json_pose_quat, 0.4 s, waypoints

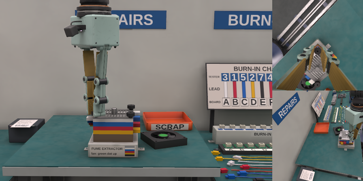R 731 -289 138, 0 0 -100, 62 -79 0, 22. Base. Camera 613 602 334, 1 -99 -17, -100 -1 0
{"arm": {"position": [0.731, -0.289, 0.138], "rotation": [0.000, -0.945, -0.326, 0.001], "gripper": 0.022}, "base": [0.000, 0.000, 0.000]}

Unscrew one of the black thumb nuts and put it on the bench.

{"arm": {"position": [0.735, -0.289, 0.158], "rotation": [0.000, -0.951, -0.310, 0.000], "gripper": 0.019}}
